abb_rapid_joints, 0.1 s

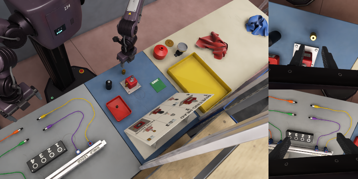R joints 17 137 -5 124 -73 46 122, 327 -393 301, 0 0 -100, 0 100 0, 110. L joints 115 36 -117 114 -71 13 159, 428 141 118, 0 0 -100, 13 99 0, 40. Torso joints 748. Base. Camera 745 -398 1061, -16 41 -90, 79 60 13
T_ROB_R: MoveAbsJ [16.8,137.5,-4.7,124.0,-73.2,45.9,121.7], vmax, fine, tool0;
T_ROB_R: g_MoveTo 110.0;
T_ROB_L: MoveAbsJ [114.8,36.1,-117.1,114.5,-71.1,12.9,158.5], vmax, fine, tool0;
T_ROB_L: g_MoveTo 39.7;
Set_torso [748.0];
Set_base [0.0,0.0,0.0];

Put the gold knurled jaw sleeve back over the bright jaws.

T_ROB_R: MoveAbsJ [16.8,137.6,-4.7,123.9,-73.3,45.9,121.7], vmax, fine, tool0;
T_ROB_L: MoveAbsJ [110.3,35.4,-119.9,113.7,-67.5,8.0,156.6], vmax, fine, tool0;
Set_base [-0.1,-0.1,0.0];
